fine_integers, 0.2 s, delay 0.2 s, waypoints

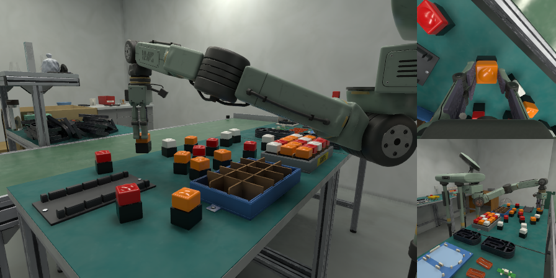R 826 200 102, 1 0 -100, 65 -76 1, 38. Base. Camera 158 624 241, 65 -73 -21, -74 -67 0
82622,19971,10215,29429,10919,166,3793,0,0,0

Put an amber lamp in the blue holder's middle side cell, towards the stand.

74073,19018,15215,30210,8428,101,2890,3,45,1
